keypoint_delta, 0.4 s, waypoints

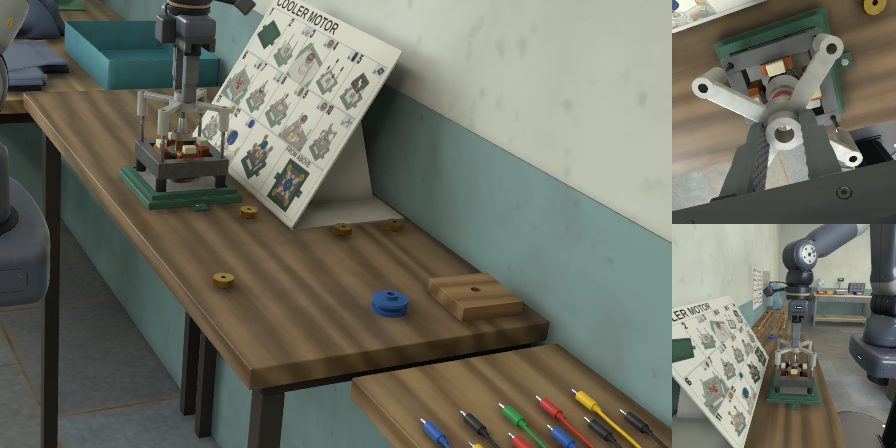R -181 464 1639, 0 100 0, 46 0 -89, 27. Camera 1442, 4 37 93, 99 -10 0

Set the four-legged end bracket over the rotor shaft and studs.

R501508500512501475487501524
